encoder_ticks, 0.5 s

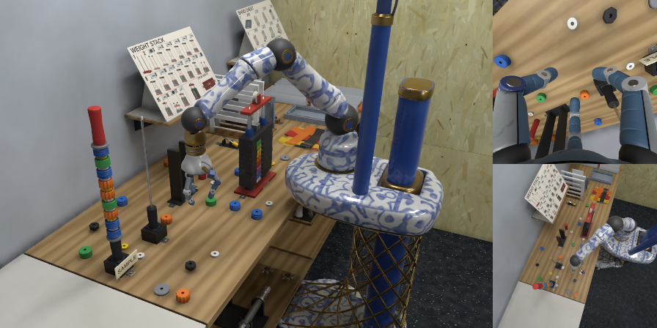R joints -45 38 11 86 -8 57 28, 379 415 189, 0 -1 -100, 87 50 0, 58, tips 0 -37 146, 32 19 146, -32 19 147. Torso joints 587. Base. Camera -309 1477 955, 39 -79 -46, -90 -44 0
1534,2484,2171,3024,1956,2696,2371,58,0,-37,146,32,19,146,-32,19,147,587,0,0,2048

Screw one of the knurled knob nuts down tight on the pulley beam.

1412,2702,2159,2800,1935,2694,2465,58,0,-37,146,32,19,146,-32,18,147,587,0,0,2048
